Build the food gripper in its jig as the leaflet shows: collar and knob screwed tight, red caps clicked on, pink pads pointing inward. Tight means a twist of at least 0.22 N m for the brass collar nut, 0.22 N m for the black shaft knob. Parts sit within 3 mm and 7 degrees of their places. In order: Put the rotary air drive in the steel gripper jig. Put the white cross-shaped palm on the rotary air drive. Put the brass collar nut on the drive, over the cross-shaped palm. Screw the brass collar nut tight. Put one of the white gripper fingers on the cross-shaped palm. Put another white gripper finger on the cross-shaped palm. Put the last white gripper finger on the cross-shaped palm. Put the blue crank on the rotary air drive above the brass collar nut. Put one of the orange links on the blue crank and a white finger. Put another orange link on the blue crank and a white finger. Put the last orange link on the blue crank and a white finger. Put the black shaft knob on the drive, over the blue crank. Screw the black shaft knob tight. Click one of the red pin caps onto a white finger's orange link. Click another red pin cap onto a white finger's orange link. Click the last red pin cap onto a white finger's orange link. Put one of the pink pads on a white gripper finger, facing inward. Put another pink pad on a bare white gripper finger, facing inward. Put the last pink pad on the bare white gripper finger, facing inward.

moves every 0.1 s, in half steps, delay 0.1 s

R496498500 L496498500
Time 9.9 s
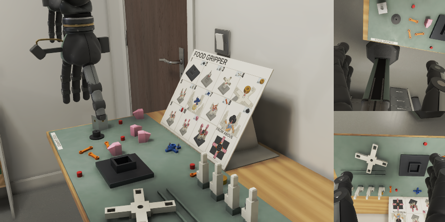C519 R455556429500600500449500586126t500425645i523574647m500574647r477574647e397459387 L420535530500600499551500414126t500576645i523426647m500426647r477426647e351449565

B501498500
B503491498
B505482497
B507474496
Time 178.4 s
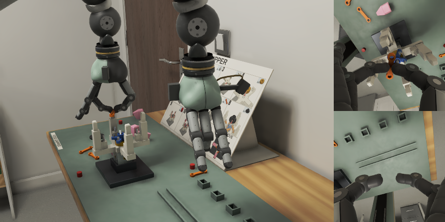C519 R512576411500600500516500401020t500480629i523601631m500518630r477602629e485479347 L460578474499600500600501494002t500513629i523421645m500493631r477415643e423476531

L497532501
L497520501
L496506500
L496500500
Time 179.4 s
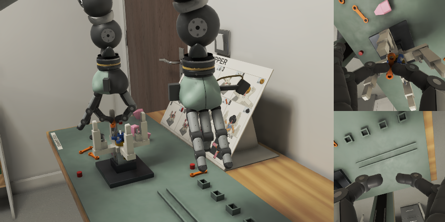C519 R512576411500600501516500401020t500480629i523601631m500518630r477602629e485479347 L460584474500600500600500494002t500513629i523421645m500493631r477415643e426481531

L494514504500492500500
L495510502
L497508501
L497506501
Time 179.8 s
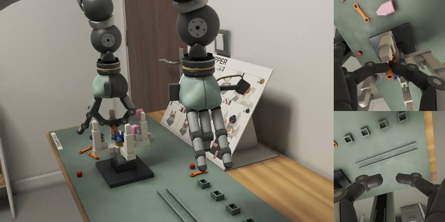C519 R512576411500600500516500401020t500480629i523601631m500518630r477602629e485479347 L460588475499600500600501500002t500513629i523421645m500493631r477415643e426483532

L497506501
L497504501
hold
hold
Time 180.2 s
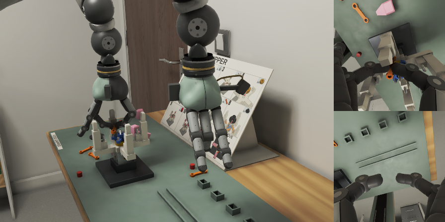C519 R512576411500600500516500401020t500480629i523601631m500518630r477602629e485479347 L460589475499600500600501500002t500513629i523421645m500493631r477415643e427484532

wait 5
L495500502
L495502502499502497500
L496504503
L497506501
L497508501
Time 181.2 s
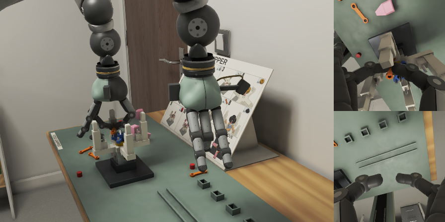C519 R512576411500600500516500401020t500480629i523601631m500518630r477602629e485479347 L460590475500600500600500499002t500513629i523421645m500493631r477415643e426485532

L497508501
L497504501
hold
hold
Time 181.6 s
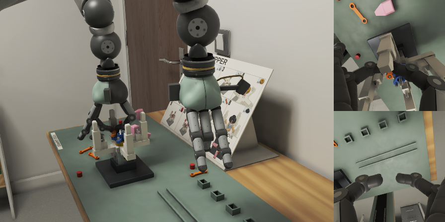C519 R512576411500600501516500401020t500480629i523601631m500518630r477602629e485479347 L460591475500600500600500499002t500513629i523421645m500493631r477415643e427486532

Lt500497499m500504498r500498499
Lt500499500m500501500r500499500
Lt500501500m500499500
hold
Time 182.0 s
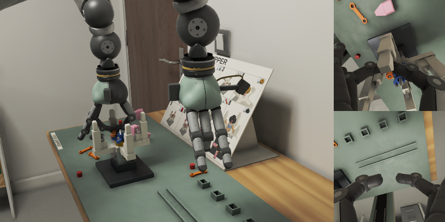C519 R512576411500600500516500401020t500480629i523601631m500518630r477602629e485479347 L460591475500600500600500499002t500513630i523421645m500493631r477415643e427486532

Lt500502500m500498500r500501500
Lt500502500i500491495m500496500r500493496
Lt500501500i500486492m500496500r500489492
Li500483489r500485490
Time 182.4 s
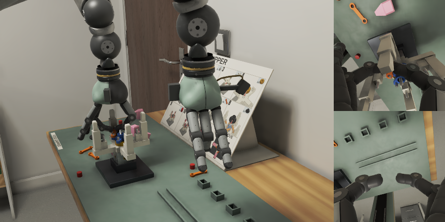C519 R512576411500600500516500401020t500480629i523601631m500518630r477602629e485479347 L460591475500600500600500499005t500514630i523420644m500491631r477415642e427486532

Li500487491
Lt500499500i500489492r500492493
Li500493494r500495496
Li500495496
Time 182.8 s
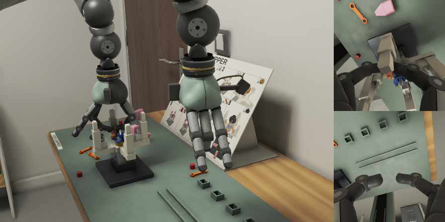C519 R512576411500600500516500401020t500480629i523601631m500518630r477602629e485479347 L460591475500600500600500499008t500514629i523403633m500488631r477401632e427486532

Lr500498498
L497486501
L497464501
L497446501r500496497
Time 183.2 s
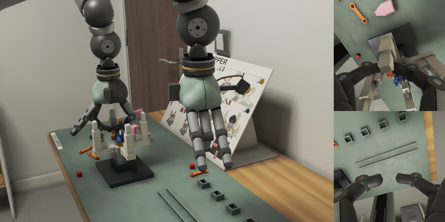C519 R512576411500600500516500401020t500480629i523601631m500518630r477602629e485479347 L460590475500600500600500499008t500514629i523397629m500488631r477400631e427485532

L495436502500498500500r500496496
L485442513500488500500t500503500m500497500e474464512
L468456529500470500500t500506500m500495500r500496497e464474529
L450484545500452500500m500495500r500498498e456496548
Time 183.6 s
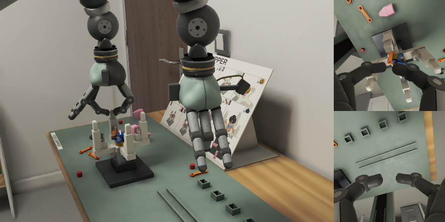C519 R512576411500600501516500401020t500480629i523601631m500518630r477602629e485479347 L459578476500600500600500503008t500514629i523398629m500488631r477400632e422478534

L434512560499436502500r500496496e450518560
L438548557499440502500r500499499
L454586542500456500500r500499499
L468608527500470500500
